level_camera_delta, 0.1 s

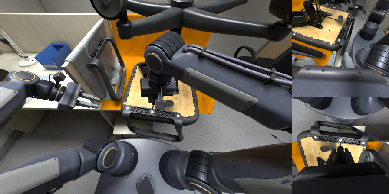R 37 339 226, -2 99 12, -100 -1 -5, 27. L -231 381 239, 76 65 8, 11 0 -99, 26. Base. Head 9 54. Camera 571, 0 81 58, 100 0 0

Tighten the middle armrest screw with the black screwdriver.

R500503500498547506473 L500500500 B500500500 E500500
